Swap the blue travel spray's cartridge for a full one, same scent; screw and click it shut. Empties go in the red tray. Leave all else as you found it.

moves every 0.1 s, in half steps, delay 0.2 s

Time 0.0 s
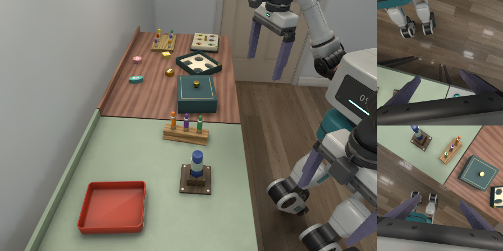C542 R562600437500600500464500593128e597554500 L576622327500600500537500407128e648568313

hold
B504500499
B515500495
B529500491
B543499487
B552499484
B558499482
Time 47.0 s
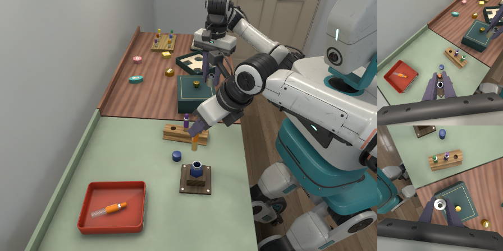C542 R525627455500600500415500553032e546594518 L510618378464586536571500571016e592565304

L501520498
hold
hold
hold
L499504502
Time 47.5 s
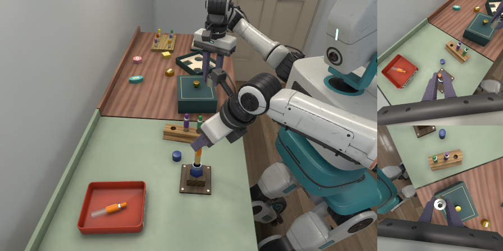C542 R525627455500600500415500553032e546594518 L511624375465586535571500571016e592566303

L499510502
L500518500
L501522498
L500532500
L500542500
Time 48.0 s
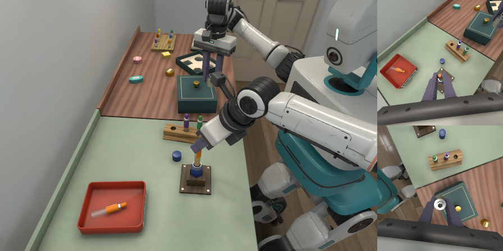C542 R525627455500600500415500553032e546594518 L511627375465587535571500571016e591567302

L500546500
L500546500
L500536500
L500526500e497502501
L501514498e499498502
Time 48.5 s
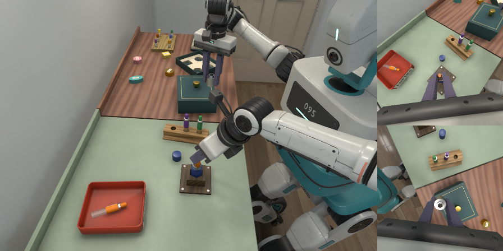C542 R525627455500600500415500553032e546594518 L511638375465587536571500571016e590569301

hold
hold
hold
L500500500500500500526
hold
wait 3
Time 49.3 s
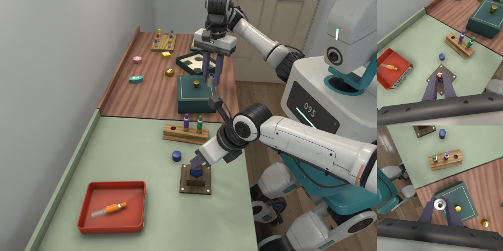C542 R525627455500600500415500553032e546594518 L511640375464586536571500571016e589570301

hold
L504488495
L512470488
R497498486 L525456476506500507500
R494498463 L538450462517500516500
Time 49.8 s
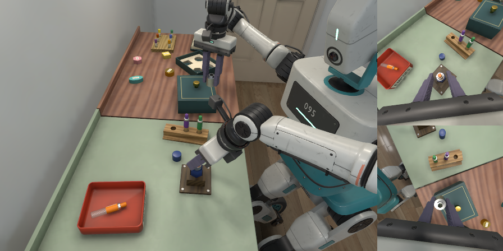C542 R525627455500600500415500553032e546594518 L511639375464586536571500571042e590569301

R489496434 L547452451528500527500
R485494409500498500500 L551458448532502533500
R481494396e457464417 L547466455530502530500
R480494394499498502500e463464413 L535474465525500524500
R480494394e467472410 L522484479516500513500
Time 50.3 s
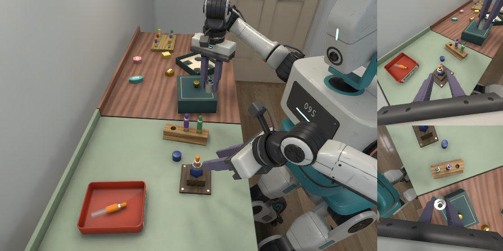C542 R523626441500600501415500553032e539590508 L522627364450571550571501571042e613580282

R480496394497498501500e471478405 L508492491507500505500
R480496394e478480404 L501500498
R480494394e484482400
R480494394499498502500e491486398
R480494394e497490394
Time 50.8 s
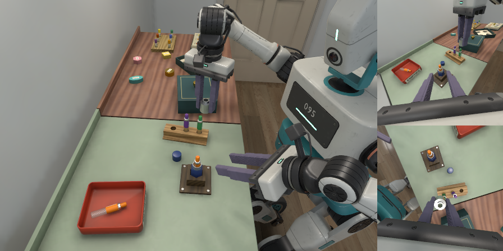C542 R517625412501600501414500551032e530582482 L527623359442557558571500571042e626592275

R480494394497498501500e504494393
R480494394497498501500e514496391
R481496407499498502500e522498398
R485496428
R490496457
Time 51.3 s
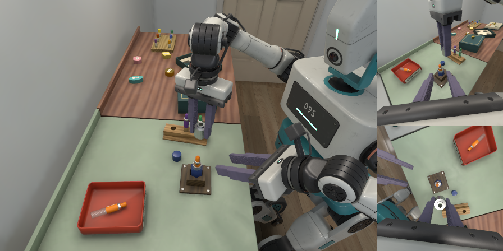C542 R512623383501600501413501550032e530579451 L527623359442557558571500571042e626592275

R494498482
hold
hold
hold
R502516505
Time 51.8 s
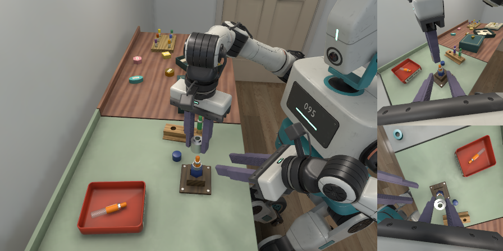C542 R510623372500600500413500549032e534580439 L527623359442557558571500571042e626592275

R505536509
R504552511
R504560511
R504558506
R502552501
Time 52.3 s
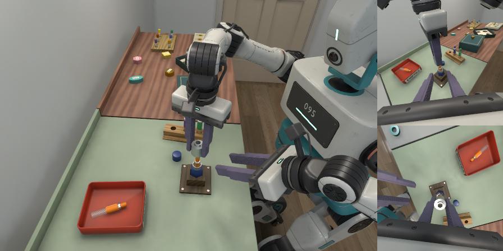C542 R511631374500600500413499549032e530584445 L527623359442557558571500571042e626592275

R500540500
R500526500
R500516500
R500512500
hold
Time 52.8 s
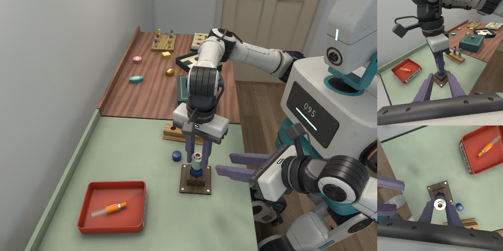C542 R511642374500600500413500549032e527588446 L527623359442557558571500571042e626592275

hold
R500508500499522497500
R500508500501550498504
R502508501501578498500e504490502
R502508501501598498500e505486504
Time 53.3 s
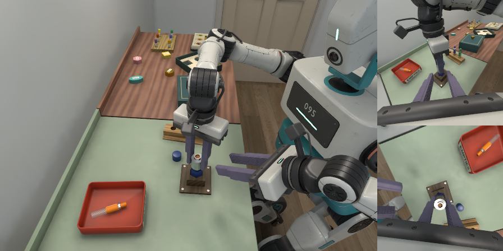C542 R511642374499600500416500555032e527588447 L527623359442557558571500571042e626592275

R502508501501608498500e506486502
R501508498501610498500
R501508498501610498500
R501508498498610499500
R501508498498610499500
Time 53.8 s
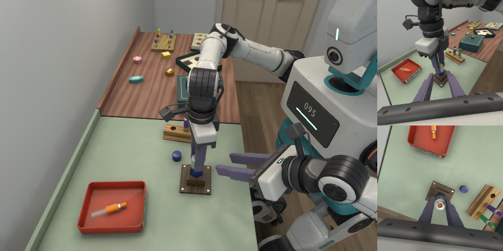C542 R511643375500600501500499600032e529584447 L527623359442557558571500571042e626592275

R501508498498610499500e508482501
R501508498500610500500e511480500
R501508498500610500500e511482500
R499508497498610499500
R499508497500612500500
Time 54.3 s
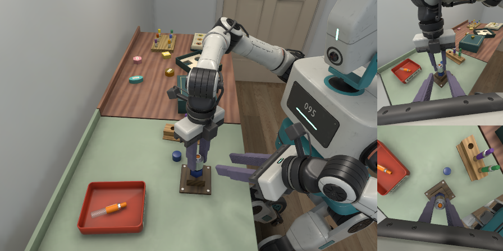C542 R511643375500600500586500552032e532579447 L527623359442557558571500571042e626592275

R499508497500612500500
R499508497499610502500
R498508499499610502500e514478497
R498508499500610500500e518476494
R498508499500610500500
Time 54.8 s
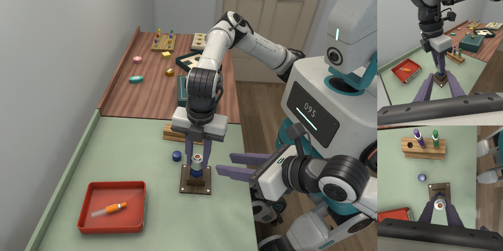C542 R511643375500600500592500462032e534575446 L527623359442557558571500571042e626592275

R498508499502610501500
R498508499502610501500
R498508499502610501500
R498508499502610501500e523478486
R499508502502612501500e526476485
